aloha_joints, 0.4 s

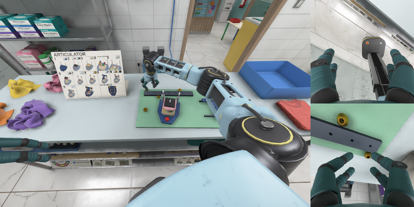R joints 70 44 -70 69 -115 76 128, 628 -332 78, 27 -6 -96, 25 97 0, 35, tips 19 -26 131, 19 25 131, -19 26 131, -19 -25 131. L joints 125 65 -100 128 -66 98 -27, 351 216 275, 0 0 -100, 0 -100 0, 112, tips 19 66 131, 19 -66 131, -19 -66 131, -19 66 131. Torso joints 738. Base. Head -33 50. Camera 119 -43 574, 54 -35 -76, -55 -84 0
[2.176, 1.134, -1.750, 2.231, -1.144, 1.708, -0.465, 1.00, 0.019, 0.066, 0.131, 0.019, -0.066, 0.131, -0.019, -0.066, 0.131, -0.019, 0.066, 0.131, 1.215, 0.775, -1.227, 1.213, -2.008, 1.335, 2.235, 0.31, 0.019, -0.026, 0.131, 0.019, 0.025, 0.131, -0.019, 0.026, 0.131, -0.019, -0.025, 0.131, 0.738, 0.000, 0.000, 0.000, -0.580, 0.868]

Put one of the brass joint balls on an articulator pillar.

[2.177, 1.135, -1.749, 2.234, -1.142, 1.708, -0.464, 1.00, 0.019, 0.066, 0.131, 0.019, -0.066, 0.131, -0.019, -0.066, 0.131, -0.019, 0.066, 0.131, 1.232, 0.579, -1.264, 0.956, -2.162, 1.273, 2.506, 0.32, 0.019, -0.026, 0.131, 0.019, 0.026, 0.131, -0.019, 0.026, 0.131, -0.019, -0.025, 0.131, 0.738, 0.000, 0.000, 0.000, -0.580, 0.868]
